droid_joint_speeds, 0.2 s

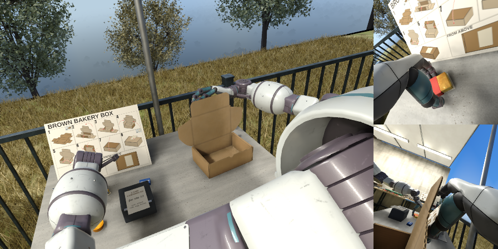R joints 80 16 -41 45 134 -81 -79, 848 12 225, -18 81 -56, 8 58 81, 119, tips 21 -14 152, 30 129 154, 6 130 154. L joints 55 56 -34 81 39 -60 41, 786 580 27, -1 0 -100, -91 -41 1, 71, tips 22 -12 153, 30 -104 155, 6 -104 155. Torso joints 490. Base. Camera -52 454 722, 82 -30 -49, -40 -91 -10

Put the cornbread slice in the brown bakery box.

[0.00, 0.00, 0.00, 0.01, 0.00, 0.00, 0.00, 0.00, 0.000, 0.000, 0.000, 0.000, 0.000, 0.000, 0.000, 0.000, 0.000, 0.00, 0.00, 0.00, 0.01, 0.00, 0.00, 0.00, 0.47, 0.000, -0.008, 0.000, 0.000, 0.012, 0.000, 0.000, 0.012, 0.000, 0.000, 0.000, 0.000, 0.00]
